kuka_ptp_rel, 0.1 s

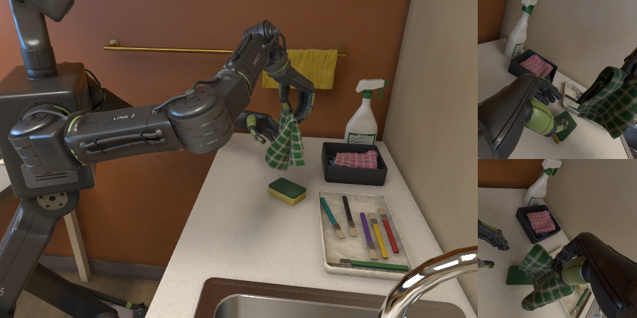R joints 105 32 -82 83 74 -82 47, 597 -136 1163, -1 0 -100, 100 7 -1, 0, tips 16 47 122, 17 59 126, 4 52 125, -12 49 121, -27 51 109. L joints 42 21 -36 96 50 -45 70, 586 -23 1052, 8 -93 -37, -100 -8 -1, 36, tips 15 -24 124, 21 -74 126, 4 -76 125, -12 -77 122, -27 -79 109. Torso joints 441. Base. Camera 205 -915 1483, 27 85 -46, 95 -30 0

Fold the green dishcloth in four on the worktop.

R: PTP_REL {A1 0.35, A2 -0.55, A3 0.20, A4 -0.36, A5 0.16, A6 -0.46, A7 0.11}
L: PTP_REL {A1 -0.20, A2 -1.25, A3 -0.28, A4 -0.83, A5 -0.82, A6 0.85, A7 0.10}
L: GRIP(43.6)
